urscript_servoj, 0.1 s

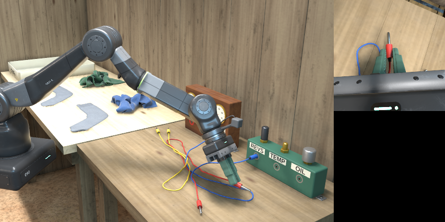R joints -3 67 49 -32 38 40, 869 -87 933, 50 -31 -81, -32 -93 16, 12. Torso joints 490. Base. Camera 923 -1043 1474, -24 91 -34, 97 26 0
servoj([-0.0523, 1.1655, 0.8509, -0.5629, 0.6705, 0.6975])
rq_move(227)
set_torso([0.490])
set_base([0.000, 0.000, 0.0000])

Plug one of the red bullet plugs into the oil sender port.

servoj([-0.0393, 1.1666, 0.8444, -0.4898, 0.5793, 0.4870])
rq_move(255)
